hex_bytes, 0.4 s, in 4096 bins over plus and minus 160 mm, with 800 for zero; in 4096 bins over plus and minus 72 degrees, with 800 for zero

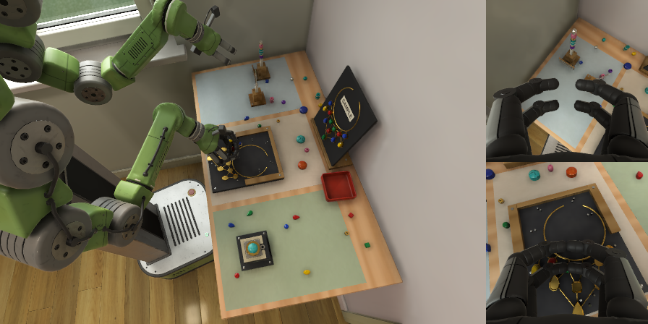R -92 767 422, 65 76 -7, -10 0 -99, 0, tips 18 -7 131, 18 6 132, -18 7 130, -18 -6 130. L -110 602 713, 42 82 40, 69 0 -73, 22, tips 18 19 130, 18 -19 131, -18 -19 131, -18 19 131. Base. Camera 804, -8 89 45, 100 8 0

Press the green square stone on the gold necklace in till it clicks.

7AE80F854800800800FF58007F97F28007D87E38007E87E78008117EB7FB8027F5800800800D388008008008008008008008008008008008008008017FF
